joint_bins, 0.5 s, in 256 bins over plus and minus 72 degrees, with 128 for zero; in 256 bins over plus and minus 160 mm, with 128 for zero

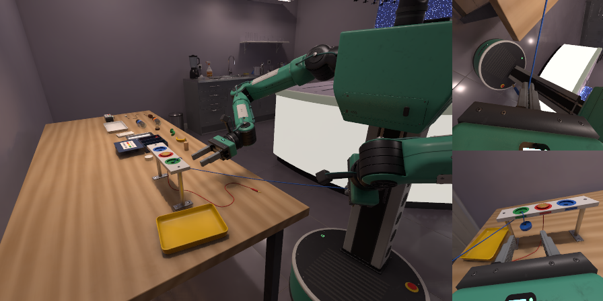R joints 29 66 -60 121 -25 -56 95, 602 -360 112, 97 -10 -24, -10 -99 0, 54. L joints 84 37 -107 108 -53 64 1, 402 55 99, -58 -41 -71, -57 -42 71, 1. Torso joints 643. Camera 981 258 432, -58 -72 -37, -77 63 -3

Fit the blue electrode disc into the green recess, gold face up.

132 119 127 111 111 135 132 116 128 130 128 130 127 128 128 0 128
